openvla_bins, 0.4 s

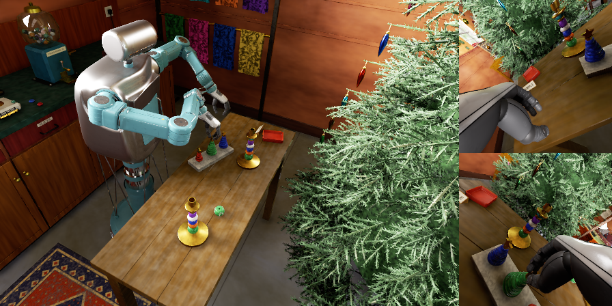R -86 -86 1452, -6 76 64, 87 36 -34, 6, tips 10 34 124, 22 49 123, 8 60 125. L -54 -241 1695, -6 76 64, -98 -18 12, 30, tips 15 -24 124, 24 -69 126, 6 -69 125. Base. Camera 1010, 6 -76 -64

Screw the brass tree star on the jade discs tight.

128 128 127 124 177 169 0 129 130 127 128 128 128 128 127 128 128 128 128 128 128 128 79 128 128 128 128 128 128 128 128 128 128 128 128
